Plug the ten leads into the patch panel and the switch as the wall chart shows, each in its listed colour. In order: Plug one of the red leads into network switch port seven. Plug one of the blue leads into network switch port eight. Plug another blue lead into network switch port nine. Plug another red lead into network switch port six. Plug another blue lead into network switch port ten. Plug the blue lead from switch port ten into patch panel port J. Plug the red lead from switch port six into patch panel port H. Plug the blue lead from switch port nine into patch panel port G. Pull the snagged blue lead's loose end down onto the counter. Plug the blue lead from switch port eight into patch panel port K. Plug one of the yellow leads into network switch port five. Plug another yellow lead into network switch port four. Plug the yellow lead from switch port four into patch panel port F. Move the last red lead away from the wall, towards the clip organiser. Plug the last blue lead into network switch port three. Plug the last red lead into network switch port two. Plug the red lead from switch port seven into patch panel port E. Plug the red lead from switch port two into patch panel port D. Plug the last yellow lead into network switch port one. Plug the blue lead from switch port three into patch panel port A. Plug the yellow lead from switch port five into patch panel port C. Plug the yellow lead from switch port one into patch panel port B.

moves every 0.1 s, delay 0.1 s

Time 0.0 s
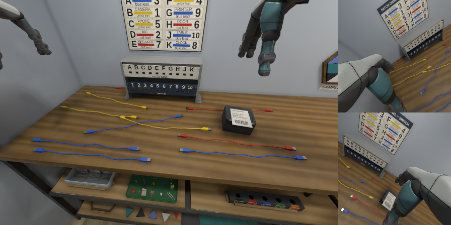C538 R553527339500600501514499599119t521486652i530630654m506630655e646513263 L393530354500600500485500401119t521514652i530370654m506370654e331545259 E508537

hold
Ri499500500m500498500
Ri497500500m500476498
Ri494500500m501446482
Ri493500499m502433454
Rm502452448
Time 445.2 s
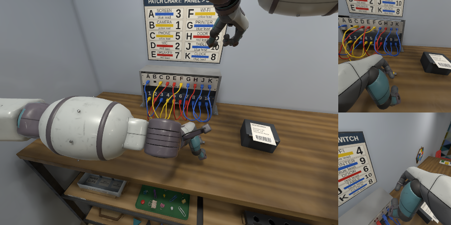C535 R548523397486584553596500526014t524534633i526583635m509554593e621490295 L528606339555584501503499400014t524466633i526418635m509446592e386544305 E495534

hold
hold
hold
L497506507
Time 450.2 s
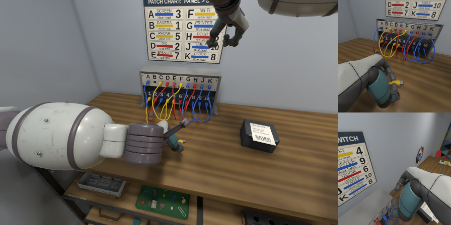C535 R548523397486584553596500526014t524534633i526583635m509554593e621490295 L504603344550583523543500410002t525459633i527430636m509444578e375546298 E495534

L472481500499480501500e500488501
L473479504499480501500e502486502
L473476507499480501500
L473475510499480501500
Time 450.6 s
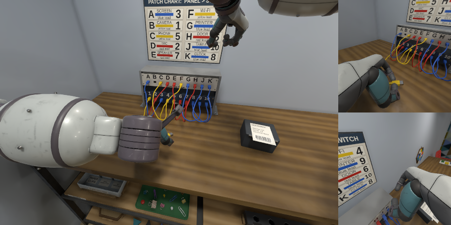C535 R548523397486584553596500526014t524534633i526583635m509554593e621490295 L492594344542583536565499424002t525459633i527430636m509444578e374542298 E495534

L473475512499480501500
L474474513500480501500e506472503
L474475513500480501500e509458502
L475473512500480501500e509448500
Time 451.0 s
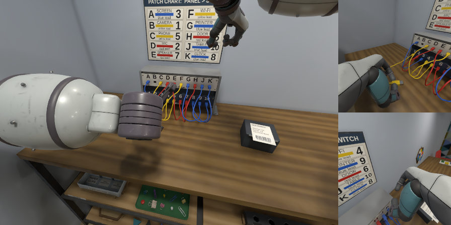C535 R548523397486584553596500526014t524534633i526583635m509554593e621490295 L480584349531583546583499445002t525459633i527430636m509444578e375535298 E495534

L476474515499480501500e511447498
L477473522499480501500e514445497
L481475532498481502500e521453501
L488477543498484502500e528457504
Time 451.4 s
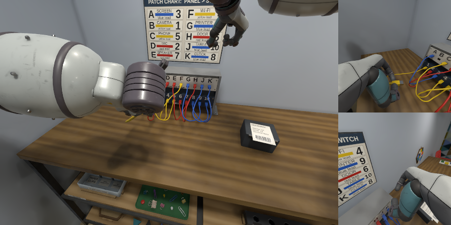C535 R548522397486584553596500526014t524534633i526583635m509554593e621490295 L470573357517583552595499470002t525459633i527430636m509444578e378515297 E495534

L495483551498487502500e532471510
L500487554499490502500e532485514
L504493555499493502500
L506498556500495502500
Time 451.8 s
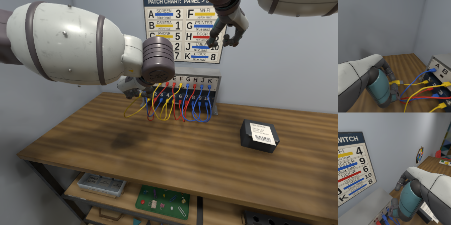C535 R548523397486584553596500526014t524534633i526583635m509554593e621490295 L467567377506585552599501486002t525459633i527430636m509444578e389503300 E495534

L508504556500497501500
L511510554
L512513551
L511514547
